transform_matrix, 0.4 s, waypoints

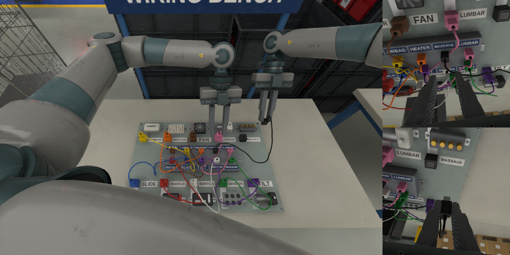R 551 -136 156, -57 -20 -80, 33 -95 0, 19. L 431 23 151, -47 -19 -87, 37 -93 0, 33. Base. Head 19 57. Camera 123 22 644, 51 17 -84, 32 -95 0
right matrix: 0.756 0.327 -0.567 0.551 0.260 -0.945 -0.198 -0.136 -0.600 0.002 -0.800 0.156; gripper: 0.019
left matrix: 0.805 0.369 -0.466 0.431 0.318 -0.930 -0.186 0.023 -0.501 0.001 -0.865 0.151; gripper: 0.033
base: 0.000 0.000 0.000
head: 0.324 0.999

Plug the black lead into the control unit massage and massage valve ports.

right matrix: 0.756 0.327 -0.567 0.536 0.260 -0.945 -0.198 -0.094 -0.601 0.002 -0.800 0.111; gripper: 0.000
left matrix: 0.784 0.451 -0.427 0.423 0.396 -0.893 -0.216 0.083 -0.478 0.000 -0.878 0.220
